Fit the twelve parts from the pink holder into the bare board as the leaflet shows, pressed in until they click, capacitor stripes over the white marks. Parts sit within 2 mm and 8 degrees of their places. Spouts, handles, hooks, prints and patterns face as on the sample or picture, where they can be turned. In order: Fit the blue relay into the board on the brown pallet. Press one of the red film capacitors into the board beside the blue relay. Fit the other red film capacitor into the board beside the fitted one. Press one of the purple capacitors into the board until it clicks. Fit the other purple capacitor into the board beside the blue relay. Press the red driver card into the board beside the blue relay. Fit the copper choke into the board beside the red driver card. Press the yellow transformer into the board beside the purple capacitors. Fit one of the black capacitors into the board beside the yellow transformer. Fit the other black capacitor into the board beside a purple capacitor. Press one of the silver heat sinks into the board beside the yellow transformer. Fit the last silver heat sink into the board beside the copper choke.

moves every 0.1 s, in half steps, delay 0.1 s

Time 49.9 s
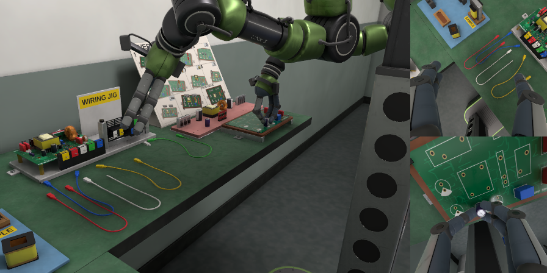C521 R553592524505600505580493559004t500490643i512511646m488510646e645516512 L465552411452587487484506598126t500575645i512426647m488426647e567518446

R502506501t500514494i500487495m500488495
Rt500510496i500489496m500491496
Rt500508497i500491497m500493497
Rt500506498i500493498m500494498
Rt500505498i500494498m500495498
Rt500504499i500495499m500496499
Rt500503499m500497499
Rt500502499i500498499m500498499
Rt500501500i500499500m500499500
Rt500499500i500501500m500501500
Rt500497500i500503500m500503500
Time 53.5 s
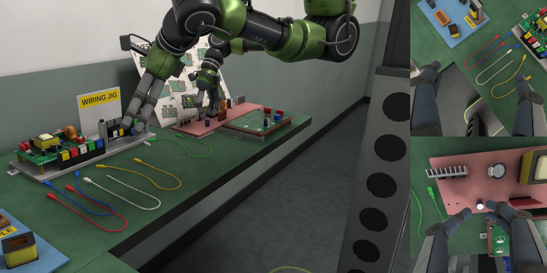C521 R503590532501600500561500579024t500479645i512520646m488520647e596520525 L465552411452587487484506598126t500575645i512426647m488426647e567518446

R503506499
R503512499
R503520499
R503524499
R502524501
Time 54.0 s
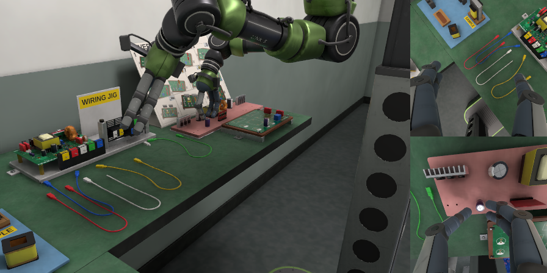C521 R503592532501600500561500579024t500479645i512520646m488520647e596520525 L465552411452587487484506598126t500575645i512426647m488426647e567518446

R502518501
R502510501
hold
hold
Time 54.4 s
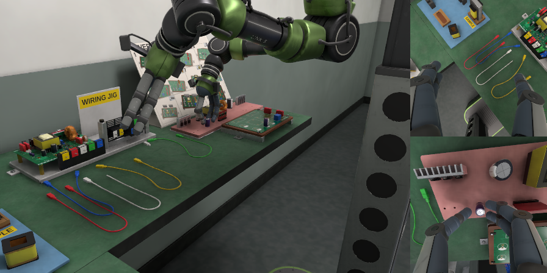C521 R503595533501600500561500579024t500479645i512520646m488520647e595519525 L465552411452587487484506598126t500575645i512426647m488426647e567518446

hold
Rt500505500i500496500m500494500
hold
Rt500505500i500496500m500494500
Rt500505500i500496500m500494499
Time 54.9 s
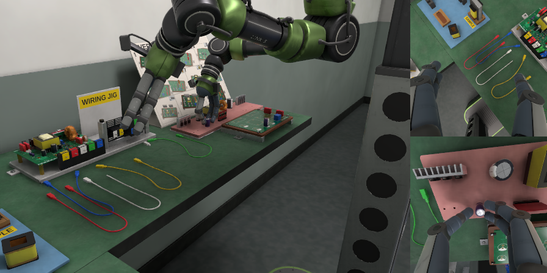C521 R503595533500600500561500579017t500483646i512518646m488516647e595519525 L465552411452587487484506598126t500575645i512426647m488426647e567518446

Rt500505500i500496500m500494500
Rt500505500i500496500m500494500
Rt500500499i500495500m500500499
Rt500499499i500495500m500500499
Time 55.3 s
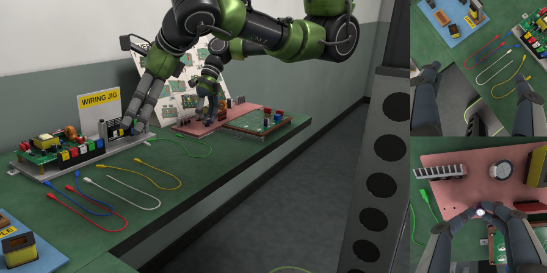C521 R503595533500600500561500579009t500486646i512514647m488512648e595519525 L465552411452587487484506598126t500575645i512426647m488426647e567518446

Rt500503499i500499500m500496499
Rt500507498i500499499m500494499
Rt500510497i500498498m500493498
Rt500508497i500497498
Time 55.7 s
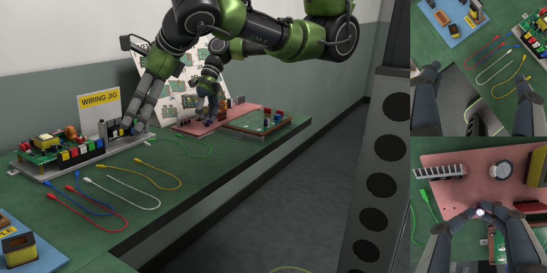C521 R503595533501600500561500579008t500487645i512513647m488511647e595519525 L465552411452587487484506598126t500575645i512426647m488426647e567518446

R503492499t500507498i500496498
R503480499t500506498
R507458499502488505500
R515432500504472512500
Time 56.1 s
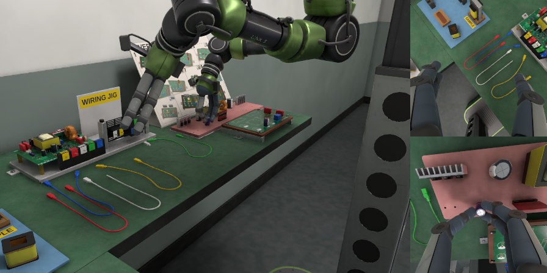C521 R503594532500600500561500579007t500488645i512513646m488511647e595519525 L465552411452587487484506598126t500575645i512426647m488426647e567518446

R528428501506444518500
R540442502507416520500
R549466501511392520500t500507497i500495498m500492497
R554484501516380520500t500508497i500494498
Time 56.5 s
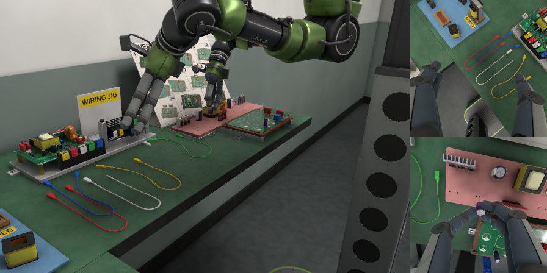C521 R508583533490599502530501595007t500488645i512513646m488511647e601520524 L465552411452587487484506598126t500575645i512426647m488426647e567518446

R555494499524374521500t500509497m500491497
R556496500529372523500
R557496498538374524500t500508497
R559496498542376524500
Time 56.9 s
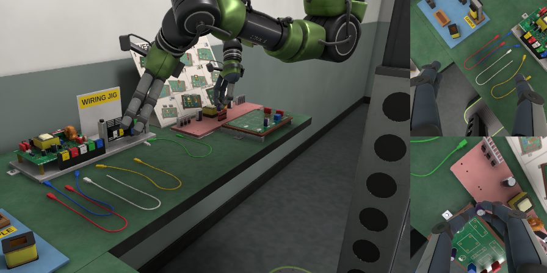C521 R516582533474597503459486590007t500488645i512513646m488511647e605521523 L465552411452587487484506598126t500575645i512426647m488426647e567518446

R557496498547376522500
R556496500548378514500t500505498i500496499m500493498
R555496499550378504500t500506497i500495498m500493497
R555498499551380493500t500507497i500494498m500492497
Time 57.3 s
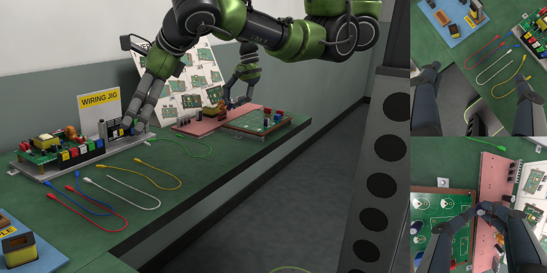C521 R526581533460591505415460534007t500488645i512513646m488511647e616521519 L465552411452587487484506598126t500575645i512426647m488426647e567518446

R552500500548378483500t500508497
R551502502544378473500m500492497
R551504502538376466500i500494498
R551504502531376461500
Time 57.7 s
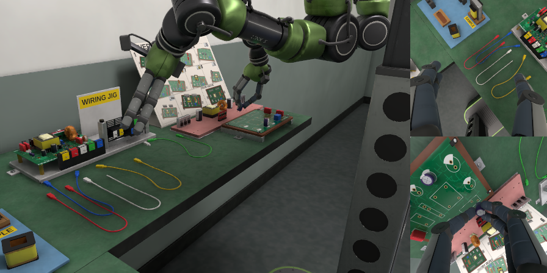C521 R535581533466594503414470458007t500488645i512513646m488511647e624521519 L465552411452587487484506598126t500575645i512426647m488426647e567518446

R551504502526374463500
R554504501522374468500
R554502501515372474500
R554502501510370476500
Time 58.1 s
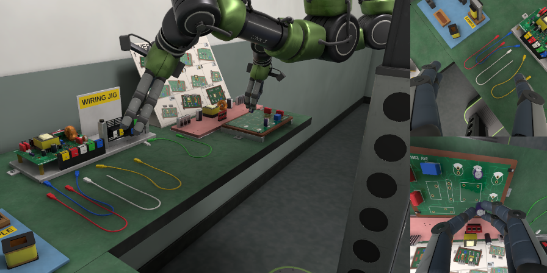C521 R543582533486599499463494407007t500488645i512513646m488511647e629520521 L465552411452587487484506598126t500575645i512426647m488426647e567518446

R553502503506370481500
R553502503504370486500
R551508502500376489500
R547518502497388492500
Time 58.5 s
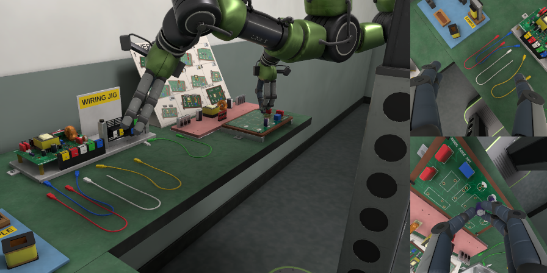C521 R552583533499600497538497407007t500488645i512513646m488511647e643517521 L465552411452587487484506598126t500575645i512426647m488426647e567518446

R536526502496410494500
R523532501498440499500
R513526501499468502500
R504516500499486502500t500505498i500496498m500493497
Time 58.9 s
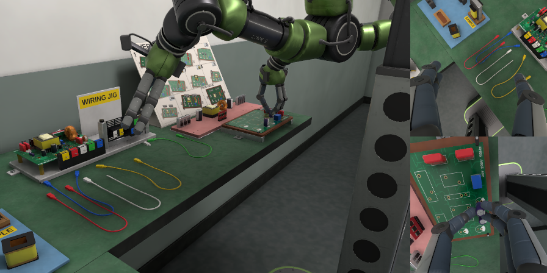C521 R558587533505600496577494437007t500488645i512513646m488511647e653513516 L465552411452587487484506598126t500575645i512426647m488426647e567518446

hold
hold
Rt500506498i500496499m500494498
hold
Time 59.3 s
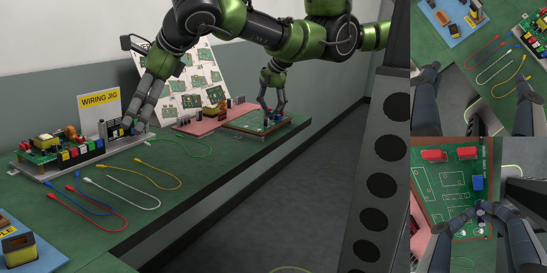C521 R559588533504600496580494440007t500487645i512512646m488511647e654512515 L465552411452587487484506598126t500575645i512426647m488426647e567518446

hold
hold
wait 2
R503504499499494502500
R503506497498488506500
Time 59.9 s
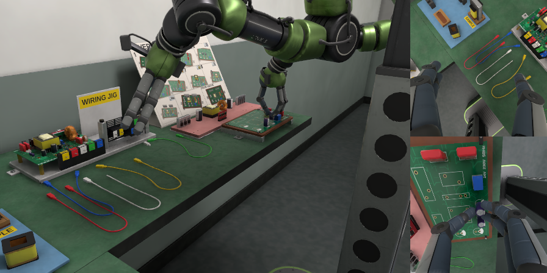C521 R559588533504600496580494440007t500487645i512513646m488511647e654512515 L465552411452587487484506598126t500575645i512426647m488426647e567518446

R503510497498488506500
R503510499
R501512498
R500512500
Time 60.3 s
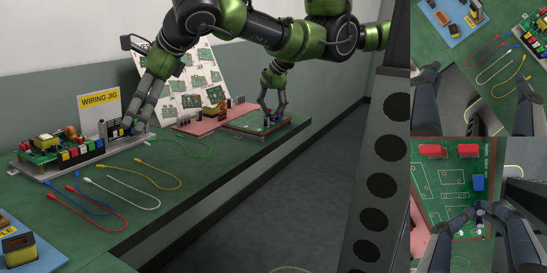C521 R559590533502600495583495445007t500487645i512513646m488511647e655512514 L465552411452587487484506598126t500575645i512426647m488426647e567518446

hold
Rt500507498i500495498m500492497
Ri500494498
Rt500508498
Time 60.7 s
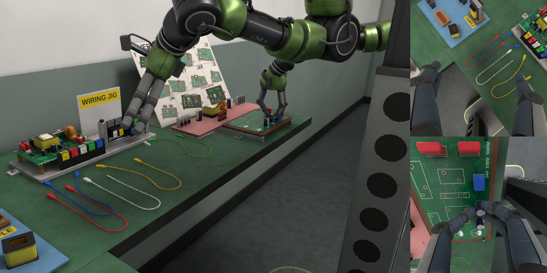C521 R559591533502600495583496445007t500488645i512512646m488511647e655512514 L465552411452587487484506598126t500575645i512426647m488426647e567518446

Rt500508497m500492497
hold
Rt500514494i500489496m500487495
R502508501t500522489i500483492m500481491
R502514501499500497500t500524487i500481491m500479489
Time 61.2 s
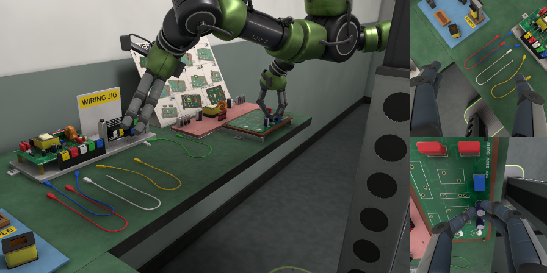C521 R559591533502600495583496445006t500488645i512512646m488510647e655512514 L465552411452587487484506598126t500575645i512426647m488426647e567518446

R502518501i500481491
R502522501498500495500
R502526501496500494500m500480490
R502530501t500523487i500482492
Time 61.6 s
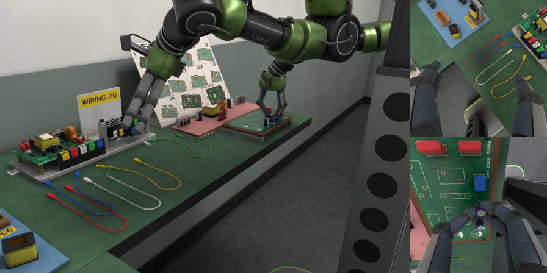C521 R558591533503600495583495445004t500490644i512512645m488510646e654512514 L465552411452586487484506598126t500575645i512426647m488426647e567518446

R504528502
R504528500499500497500
R504522500499500497500
hold
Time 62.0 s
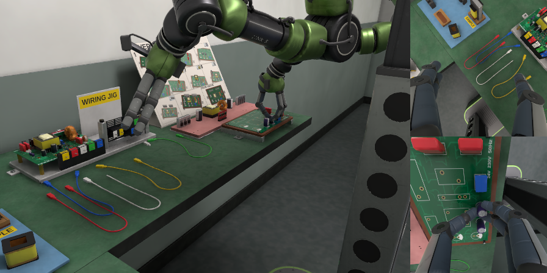C521 R558593533505600493583492445003t500491643i512513645m488510646e652513513 L465552411452587487484506598126t500575645i512426647m488426647e567518446

hold
hold
R504514500
R504506500
R504500500
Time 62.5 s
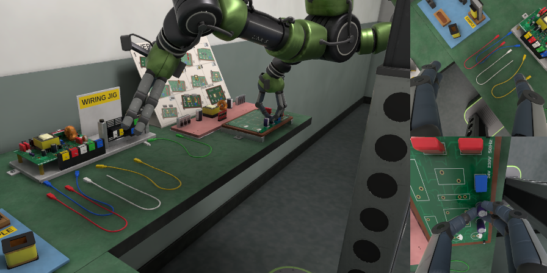C521 R558593533505600493583492445003t500491643i512513645m488510646e652513513 L465552411452587487484506598126t500575645i512426647m488426647e567518446

R504498500
R504498500
hold
hold
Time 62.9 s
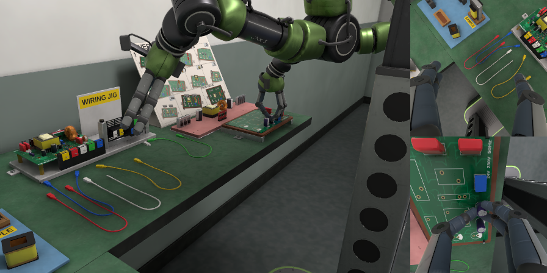C521 R558593533506600493583491445004t500491643i512513645m488510646e652513513 L465552411452587487484506598126t500575645i512426647m488426647e567518446

R503502499t500520490i500483493m500481492
R502506501t500515493i500487495m500485494
Rt500511496i500490497m500488496
Rt500509497i500492498m500490497
Rt500507498i500493498m500491497
Rt500506498i500494498m500493497
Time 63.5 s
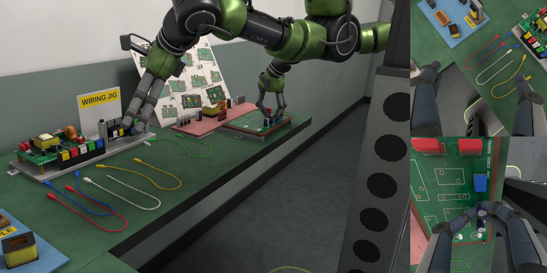C521 R558593533505600493583491445005t500490644i512513646m488511647e652513513 L465552411452587487484506598126t500575645i512426647m488426647e567518446

Ri500495499m500493498
Rt500505499i500496499m500494498
Rt500502499i500498499m500497499
Rt500500499i500499500m500499500
Rt500499500i500501500m500501500
Rt500497500i500503500m500503500
Rt500496500i500504500m500504500
Rt500493500i500507500m500510500
R502502501t500493501i500507501m500510500
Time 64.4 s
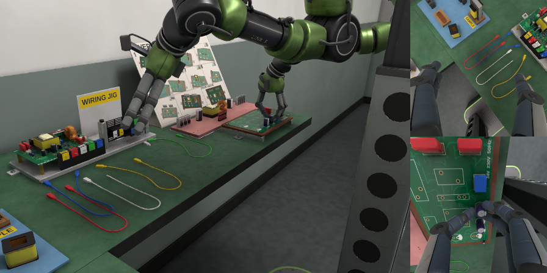C521 R558593533506600493583491445011t500486644i512516646m488513647e652513513 L465552411452587487484506598126t500575645i512426647m488426647e567518446

Ri500503500
Rt500497501m500502500
Ri500499500m500499500
R501492498
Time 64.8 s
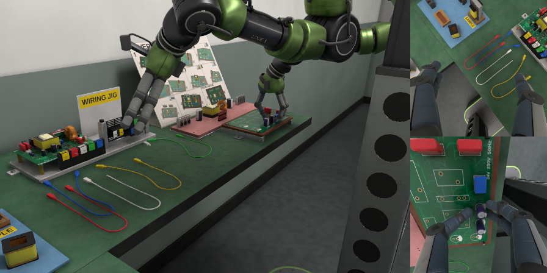C521 R559593533506600493583491445024t500480645i512521646m488522647e652513513 L465552411452587487484506598126t500575645i512426647m488426647e567518446

R500480500t500499500
R497466501
R490456504
R469460513502502501500
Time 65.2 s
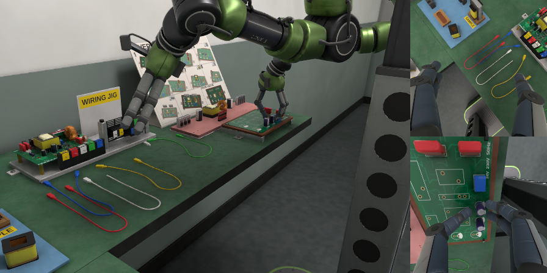C521 R558591533506600493583491445024t500479645i512520646m488521647e652513513 L465552411452587487484506598126t500575645i512426647m488426647e567518446

R439474527504504502500
R405490541505506504500
R381498552507506505500
R366500557508508506500
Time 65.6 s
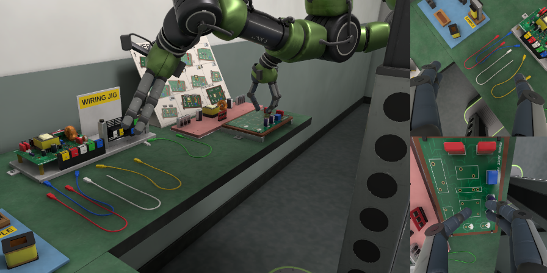C521 R550586537505600494582493444025t500479645i512520646m488521647e645516514 L465552411452586487484506598126t500575645i512426647m488426647e567518446

R363498560508508506500
R376500553507508505500
R403504542507504505500
R437510528
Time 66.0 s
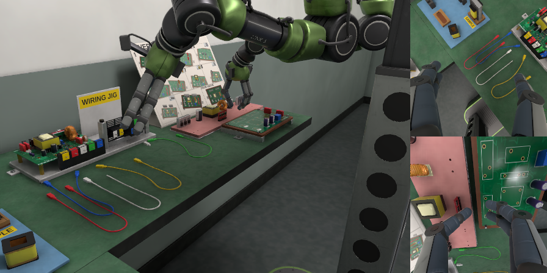C521 R527586547502600498580498440025t500479645i512520646m488521647e624521518 L465552411452587487484506598126t500575645i512426647m488426647e567518446

R468512515503502503500
R489510506
R500506500
hold
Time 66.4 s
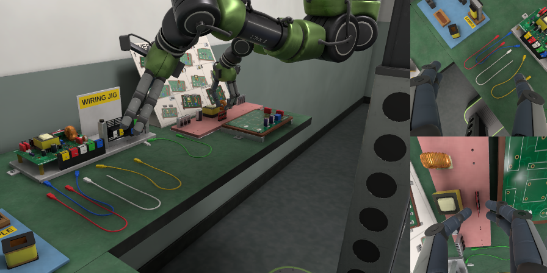C521 R518588551500600500579500439025t500479645i512520646m488521647e615521520 L465552411452587487484506598126t500575645i512426647m488426647e567518446

hold
R503504499t500503500i500496500m500496500
R502506501t500504500m500495500
R502510501t500504500i500495500
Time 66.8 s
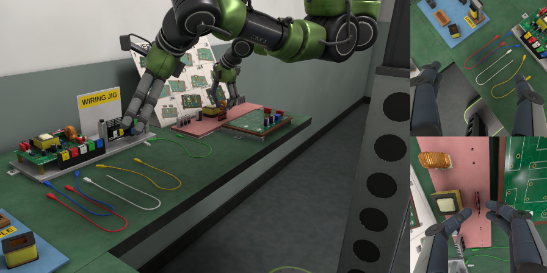C521 R518588551500600500579500439022t500480645i512519646m488519647e616521520 L465552411452587487484506598126t500575645i512426647m488426647e567518446

R500512500t500502500i500499500
R501520498t500505499i500496499m500496499
R503526499t500501500i500499500m500499500
R503526499t500504499i500497499m500496499
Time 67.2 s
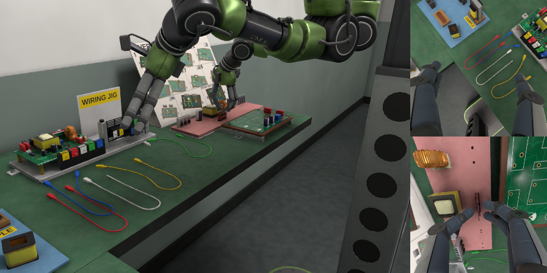C521 R518591551500600500579500439014t500484645i512515646m488515646e615521520 L465552411452587487484506598126t500575645i512426647m488426647e567518446

R503522499t500499501i500500501m500501501
hold
hold
Rm500501500
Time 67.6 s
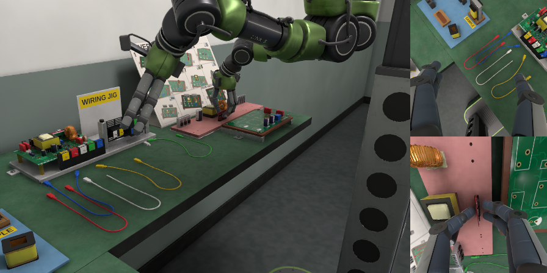C521 R518595551500600500579500439013t500484645i512515647m488515647e614521520 L465552411452587487484506598126t500575645i512426647m488426647e567518446

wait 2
Rt500505500i500494500m500494500
hold
Rt500506500i500494500
Rt500506500i500494500m500494500
Rt500506500i500494500m500494500
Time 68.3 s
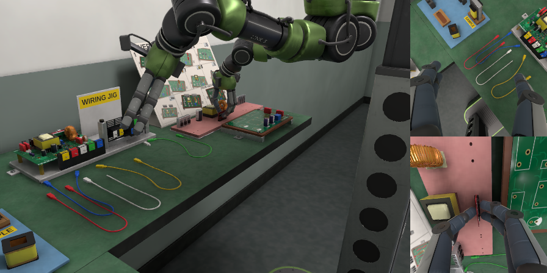C521 R518595551500600500579500439004t500489646i512510647m488510647e614521520 L465552411452587487484506598126t500575645i512426647m488426647e567518446

Rt500502499i500498499m500498499
Rt500504497i500496497m500497497
Rt500508495i500494496m500495496
R502496501t500509496m500494497
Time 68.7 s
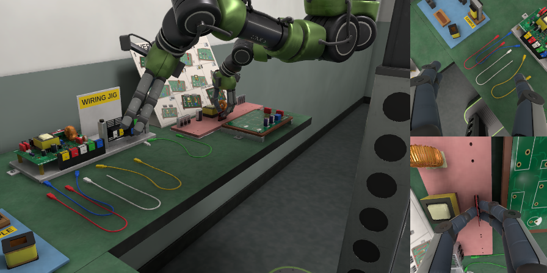C521 R518595551500600500579500439001t500490646i512508647m488508647e615521520 L465552411452587487484506598126t500575645i512426647m488426647e567518446

R502488501
R510470498500512500500t500507497
R524452495500530500500
R548448489497560501500
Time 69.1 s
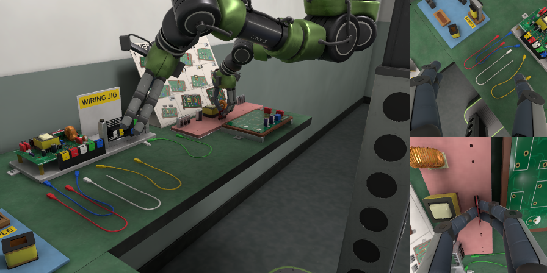C521 R519593551500600500578500438000t500492645i512508646m488508646e615521520 L465552411452587487484506598126t500575645i512426647m488426647e567518446

R574460483497592501500
R595478481496618500500
R605490481496634500500
R607496482496638500500
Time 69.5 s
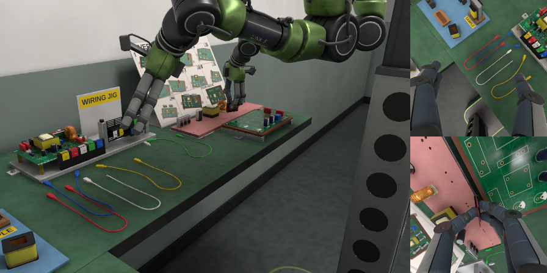C521 R529586548499600498542499409000t500492645i512508646m488508646e622521519 L465552411452587487484506598126t500575645i512426647m488426647e567518446

R607500482496638498500
R594502483495622496500
R578510485495598496500
R552512489495566496500
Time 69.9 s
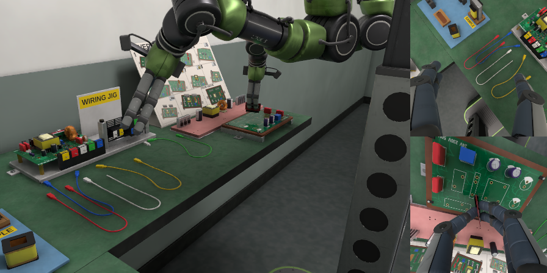C521 R546586545496600497465496406000t500492645i512508646m488508646e627520518 L465552411452587487484506598126t500575645i512426647m488426647e567518446

R531514493497538497500
R512510496
hold
hold
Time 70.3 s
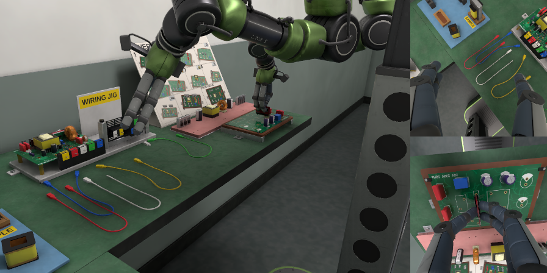C521 R553588544497600497439495421000t500492645i512508646m488508646e628520518 L465552411452587487484506598126t500575645i512426647m488426647e567518446

hold
hold
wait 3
R502502501497502501500
R504506502497504503500
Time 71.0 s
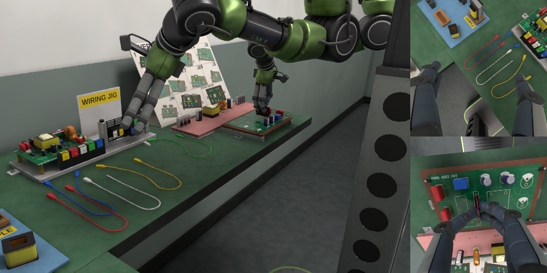C521 R553588544497600496438495421000t500492645i512508646m488508646e628520518 L465552411452587487484506598126t500575645i512426647m488426647e567518446

R504510502
R504512502497504501500
R502512501
R500512500
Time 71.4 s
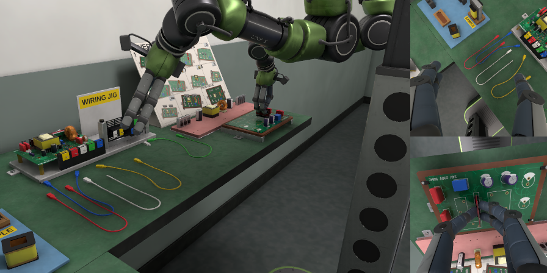C521 R553590544496600494437493423000t500492645i512508646m488508646e628520517 L465552411452587487484506598126t500575645i512426647m488426647e567518446

hold
hold
hold
hold
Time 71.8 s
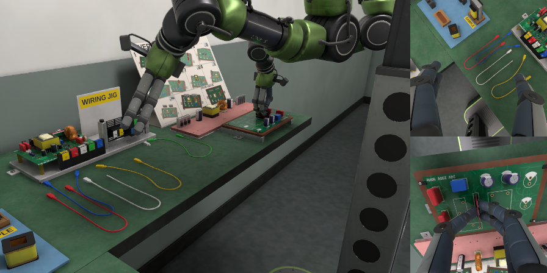C521 R553591544496600494436493423000t500492645i512508646m488508646e628520517 L465552411452587487484506598126t500575645i512426647m488426647e567518446

R503504499t500509496i500492497m500491497
R502506501t500517491i500485493m500485493
R502510501499500502500t500523487i500481490m500480490
R504514502497500503500i500481490
R504518502496500505500i500481490
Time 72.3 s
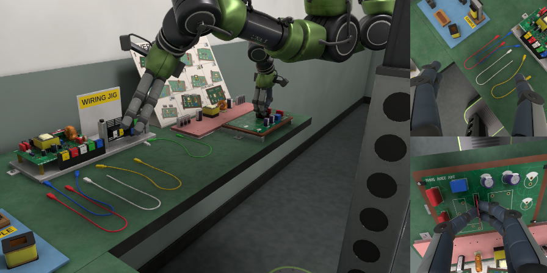C521 R553592544496600494437492423000t500493644i512507646m488508646e628520517 L465552411452587487484506598126t500575645i512426647m488426647e567518446

R504522502
R504524502497500503500t500522487i500481491
R504526502
hold
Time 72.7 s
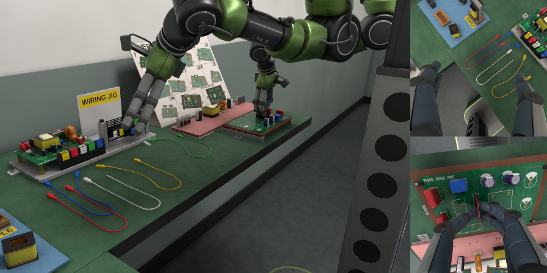C521 R553592544493599492437489423000t500494643i512507645m488508646e629520517 L465552411452586487484506598126t500575645i512426647m488426647e567518446

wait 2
R502516501
R502508501
R502502501
R502498501
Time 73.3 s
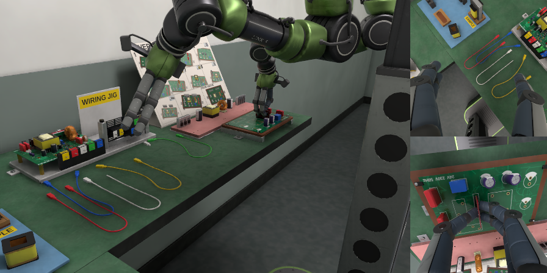C521 R553592544493599492437489423000t500493643i512507646m488508645e629520517 L465552411452587487484506598126t500575645i512426647m488426647e567518446

R502496501
hold
R502498501
hold
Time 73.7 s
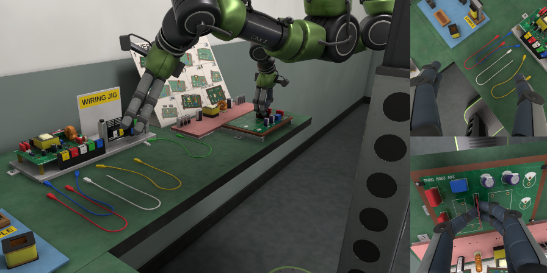C521 R553592544493599491437489423000t500493643i512507646m488508646e629520517 L465552411452587487484506598126t500575645i512426647m488426647e567518446

hold
Rt500511495i500490496m500490496
Rt500501500i500499500m500499500
Rt500499500i500501500m500501500
Rt500498500i500503500m500503500
Rt500497499i500503499m500503499
Rt500497499i500503499m500503499
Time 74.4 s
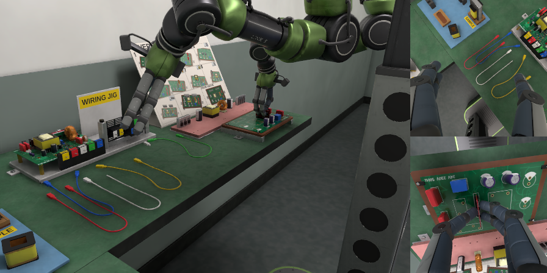C521 R553592544493599491437489423002t500491644i512510647m488511646e629520517 L465552411452587487484506598126t500575645i512426647m488426647e567518446

hold
Rt500498500i500503500m500502500
R502492501500502504500t500497502i500503501m500502501
R502478501504504510500t500497502m500502501
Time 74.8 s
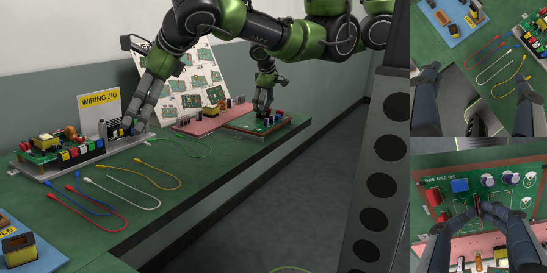C521 R553592544493599491437489423008t500488643i512513646m488513646e629520517 L465552411452587487484506598126t500575645i512426647m488426647e567518446

R498462506505518515500t500497502
R488452512504540517500i500501500
R477456525501570520500
R464470535495596522500t500499500m500501500
